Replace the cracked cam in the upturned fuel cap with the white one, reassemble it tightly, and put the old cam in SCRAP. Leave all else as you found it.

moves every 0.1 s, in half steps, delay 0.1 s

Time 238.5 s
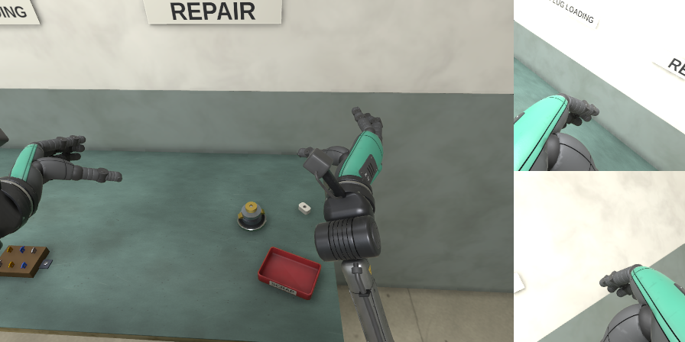C541 R528582367469527591583461540096t515488623i521606624m504606625r487607622l472604602e545644262 L432582356559546566572507431096t515512623i521394624m504394625r487393622l472396602e345598295

hold
Lm500502500
Li498500500m500519499r500511501l500502501
Li496500500m500544485r500542494l502524507
Li495500500m502556462r502564467l506554496
Lm502542456r503552448l507562468
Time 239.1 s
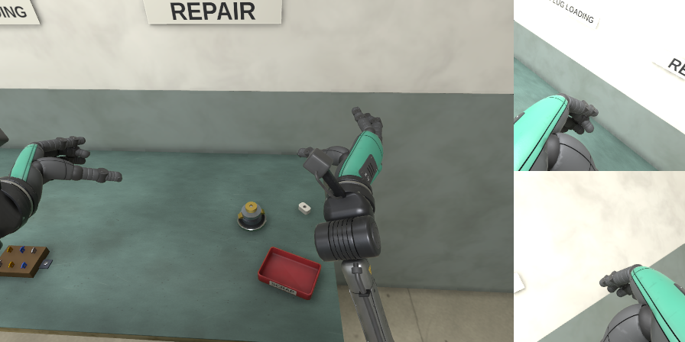C541 R528582367469527591583461540096t515488623i521606624m504606625r487607622l472604602e545644262 L432582356559546567572507431081t515512623i517394624m504438610r488436614l474422609e345598295

Li498500500m502519468r502525456l504539454
Ll502512462
Lm500501494r500500495
Lm500500495r500499495l501499494
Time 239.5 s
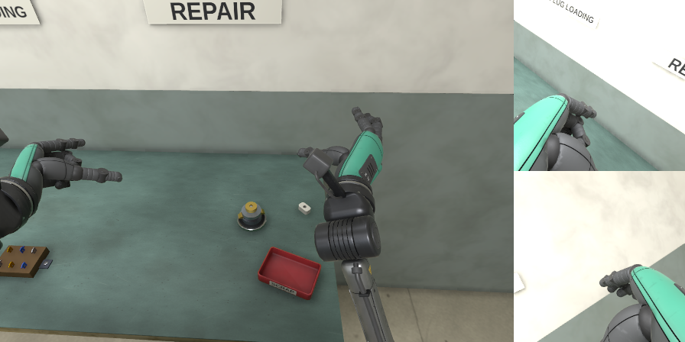C541 R528582367469527591583461540096t515488623i521606624m504606625r487607622l472604602e545644262 L432582356559546566572507431072t515512623i516395624m506457579r490461571l478461563e345598295

hold
Ri501500500r500489501l500498501 Ll500500499
Ri502500500m501500500r500458494l502476507
Rm502500500r502436467l506446496
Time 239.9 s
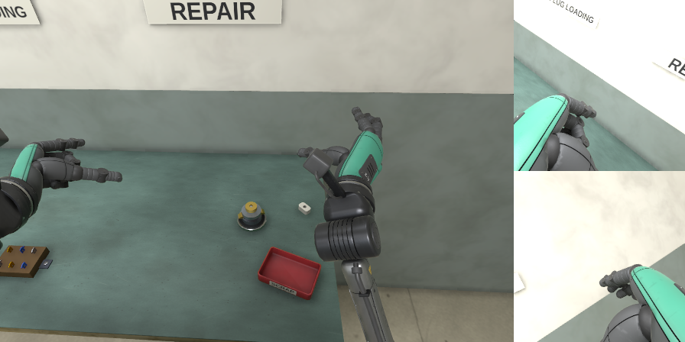C541 R528582367469527591583461540096t515488623i522605624m504606625r487600622l472603603e545644262 L432582356559546566572507431072t515512623i516395624m506457574r490460567l479461559e345598295

Rm502500500r503448447l507438468
Ri501500500r502475456l504461454
Rl502488462
Rl500500484
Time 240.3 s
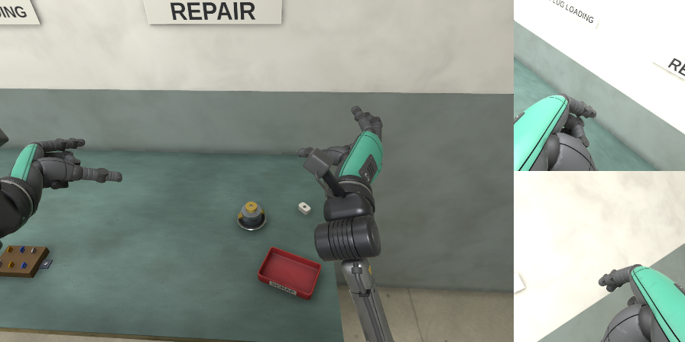C541 R528582367469527591583461540096t515488623i523605624m506606625r490539572l478538570e545644262 L432582356559546566572507431072t515512623i516395624m506457574r490460567l479461560e345598295

Rr500501495l501500495
B502498494
B507495480
Rl500501499 B513490461
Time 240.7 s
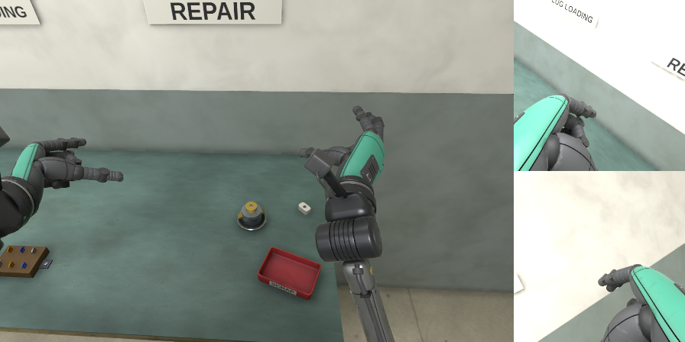C541 R530581367470526592583461539096t515488623i524605624m506606625r490540567l479538560e545644262 L433582356560545566571507430072t515512623i516395624m506457574r490460567l479461560e345598296

B518486446
B520483441
B519484444
B515488456
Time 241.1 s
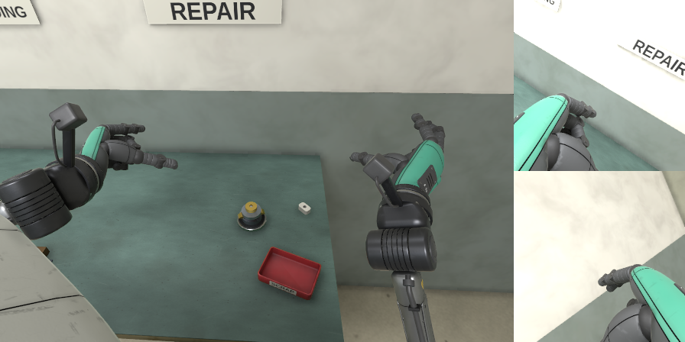C541 R555582361484527595588461526096t515488623i524605624m506606625r490540566l479539560e552644255 L458582365569546556560507420072t515512623i516395624m506457574r490460567l479461560e359598316

L496496494 B508494474
R492494494
hold
hold
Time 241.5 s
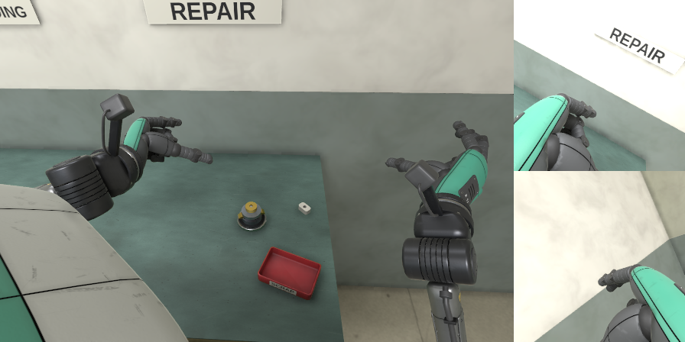C541 R565582357490527596590461520096t515488623i524605624m506606625r490540566l479539560e557644250 L468582367573546551555507416072t515512623i516395624m506457574r490460567l479461560e370598328

hold
hold
hold
hold
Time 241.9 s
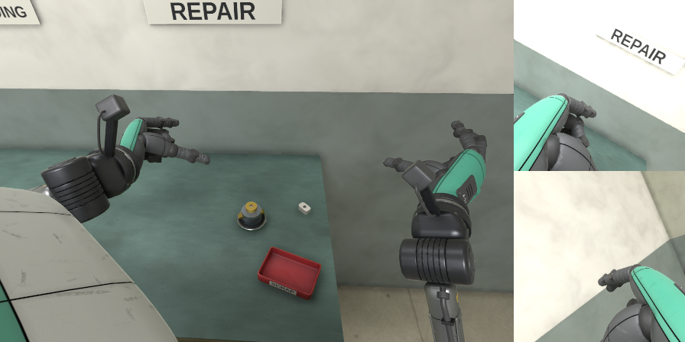C541 R564582357490527596590461520096t515488623i524605624m506606625r490540566l479539560e556644250 L468582367573546551555507417072t515512623i516395624m506457574r490460567l479461560e369598327

hold
R482510507492494494500t500505501i500491501m500494500 L500518512500510502500t500495501i500505501
R463522519484486488500t500511501i500486501m500489500 L501538526498522506500t500489501i500511501
R449528529478480483500t500511501i500486500m500488500 L501556538498530508500t500491502i500509502r500500499
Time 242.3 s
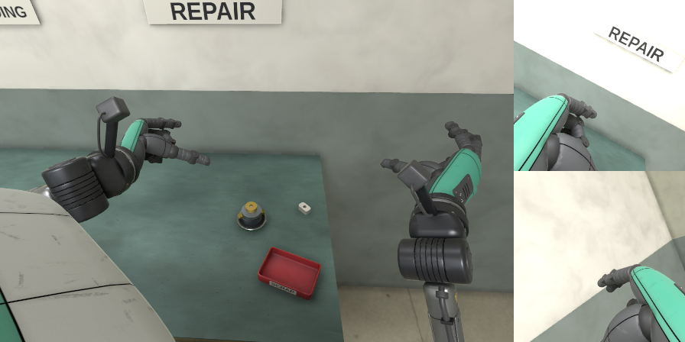C541 R562583358488530595588459524096t515491624i524600625m506603625r490540566l479539560e557643250 L468584369574547548551508414067t515510624i516398625m506457574r490460567l479461560e368599327

R443530530475478481500t500513500i500489500m500488500 L501562542498534510500t500478502i500521502m500500498r500500497l500500498
R441532532475478479500t500512500i500488500m500488500e544456511 L503566544498536510500t500497500i500502500m501500500r500500499l501500500e459512469
R441532532475478479500t500513500i500487500m500488500 L503566544498536510500t500489500i500512500m500500499r500500499l500500499
R439532532475476479500t500513500i500490500m500488500 L503566544498536510500t500508499i500491499m500500501r500500501l500500501
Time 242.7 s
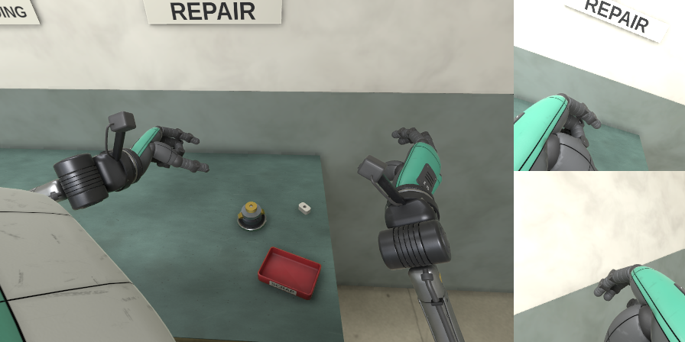C541 R550591364480548585577454544064t515506624i524583625m506587625r490540566l479539560e564637252 L469597377580553528528509404045t515495626i516412626m506457573r490460565l479461559e359603321

R439534532475476479500m500495500 L503566546498536510500t500506499r500500501l500500501
R439534532475478479500t500503500m500495500 L503566546498536508500
R439532532475478479500t500502500m500496500 L503566546498536508500
R439532532473478481500t500505499i500496499m500496499r500500499l500500499 L503566546498536510500
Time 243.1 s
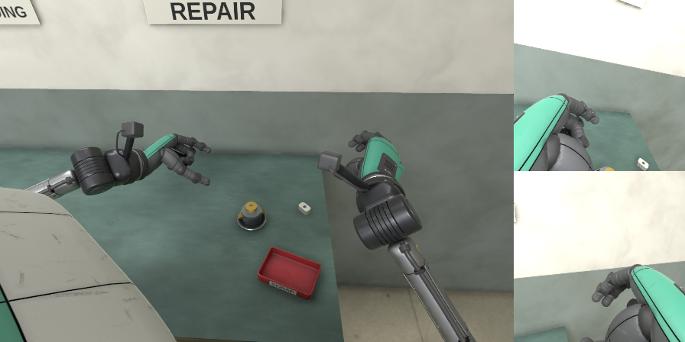C541 R537599371476567571561454564046t515516624i524576625m506579625r490540566l479539560e572627258 L470612385581558507502508400054t515500625i516406626m506457574r490460566l479461560e357604318

R439534532473476481500t500501500i501500500m500498500l501500500 L505564546500536510500e521486521
R439534532475476481500t500504500i500498500m500497500 L505564546500536510500
R437534534475476479500t500499500i500502500m500500501l500500501 L505564546498536510500
R437534534475478479500t500499500m500501500 L505564546498536510500
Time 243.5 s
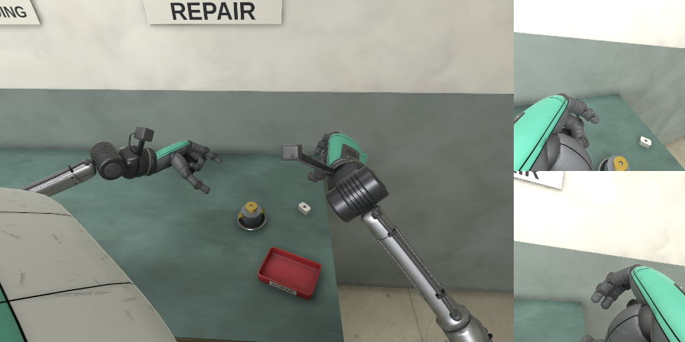C541 R523608378477584549540462583040t515520624i524574625m506574625r490540566l479539559e571620276 L471627395574565483473506404055t515501624i516405626m506457574r490460566l479461560e364604323

R437534534475478481500 L507564546498536510500
R435536532475476481500 L507564544500536508500
R435536532475476479500 L507562542500534508500
R435536532475478479500r500500501 L505556538500530508500
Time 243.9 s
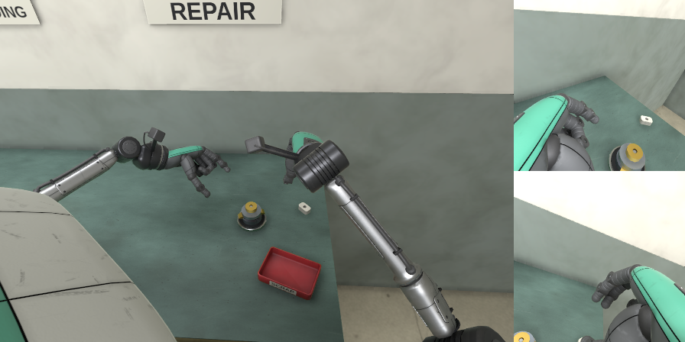C541 R511615383482593531523473594043t515518624i524576625m506576625r490540566l478539560e565620287 L472639403565568466451503413055t515501624i516405626m506457574r490460566l479461560e377609328

R435534534475478481500 L503542530500522508500
R435536532475478481500 L502526516500512504500
R437536530477478481500 L498510506502504502500
R443530526481480481500
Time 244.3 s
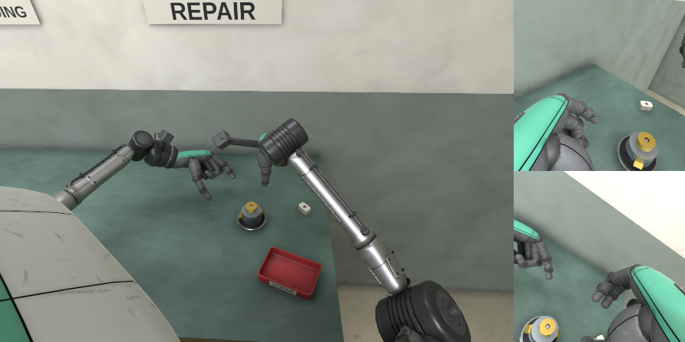C541 R497624390494599508503492600043t515518624i524576625m506576625r490540566l478539560e550617305 L473647407557570457439500421055t515501624i516405626m506457574r490460566l479461560e398608332

R453524521484484486500
R474514511490490492500
R492506504
hold
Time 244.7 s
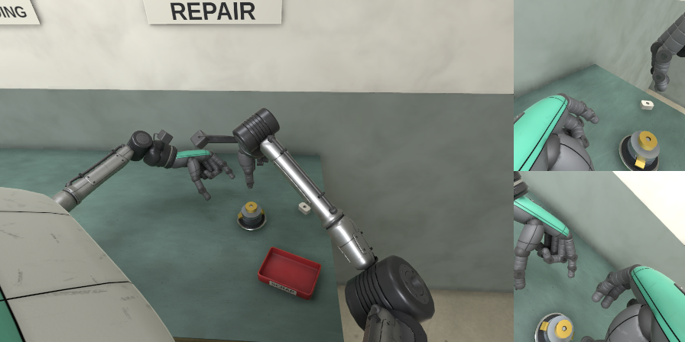C541 R491628393501600500494500600043t515518624i524576625m506576625r490540566l478539560e544615310 L473647407557570457439501420055t515501624i516405626m506457574r490460566l479461560e397608332

hold
R502522502i500501500 L516516490t500504500i500496499
R500550504500502502500t500505500i500499501m500498500r500500499l501500499 L535536481
R502574504t500501500m500499500 L553554472
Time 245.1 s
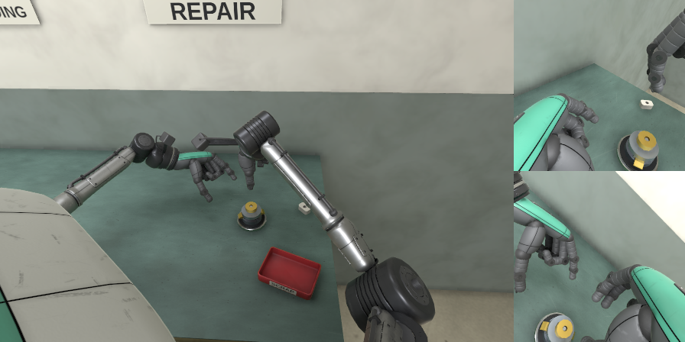C541 R491632394500600500495500600043t515519624i524576625m506576625r490540566l478539560e544617309 L476650405557571457439500420059t515504624i515403625m506457574r490460566l479461560e398610332

R502582504t500504500i500498500m500498500e509528480 L559556470
R502574504t500498500i500499500m501500500 L553552470
R500556502502500500500r500500501 L539540477
R500530500t500498500 L520522487
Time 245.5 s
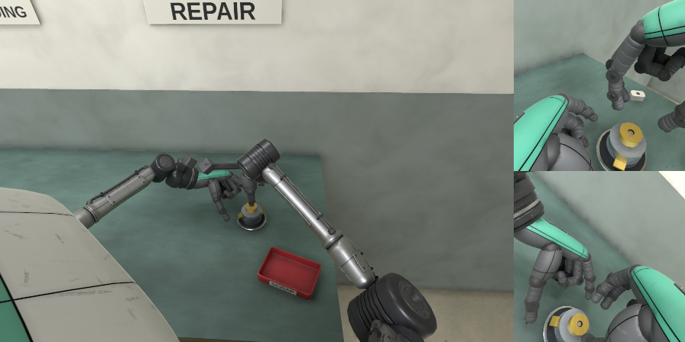C541 R491647394500600500495500600040t515520624i524574626m507575625r490540566l479539559e545622306 L487661400557571457439500420061t515505624i515402625m506457574r490460566l479461560e402616330

hold
L502500498500500502500
Rm499500500 L500498500
L500498500
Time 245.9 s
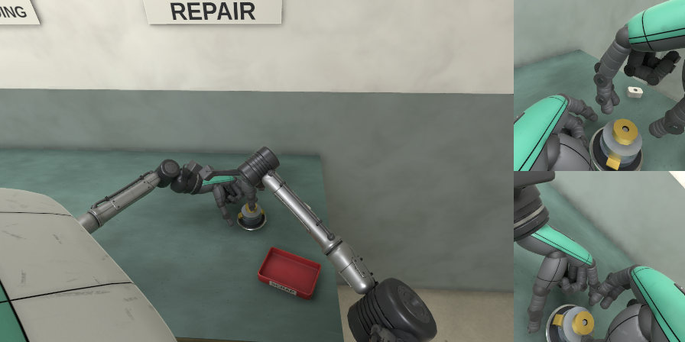C541 R491649394500600500495499600041t515519624i524574626m507575625r490540566l479539559e545623305 L488662399556571457439500420061t515505624i515402625m506457574r490460566l479461560e402616329

hold
hold
L500500498
L504504496
L506506496
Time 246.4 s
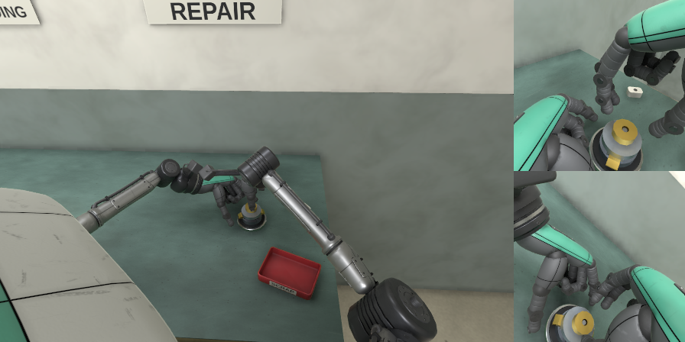C541 R492649394500600500495500600041t515519624i524574626m506575625r490540566l479539559e545623305 L488662399556571457439500420061t515505624i515402625m506457574r490460566l479461560e402616329

L508506496
L506506496
L506508494500500498500
L506508494
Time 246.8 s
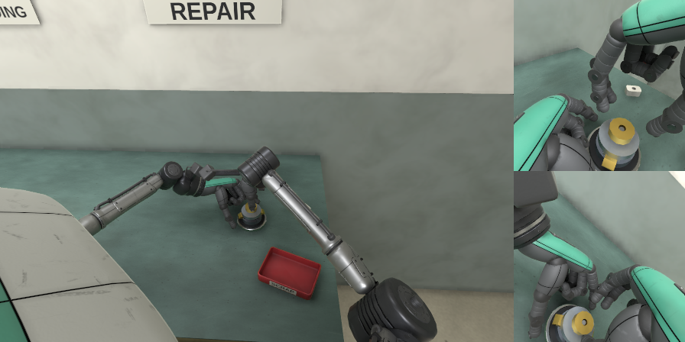C541 R492649394500600500495500600041t515519624i524574626m506575625r490540566l479539559e545623305 L489664398556571457439500420061t515505624i515402625m506457574r490460566l479461560e403617329

L506506494
L506506496
L506508496
L504508496
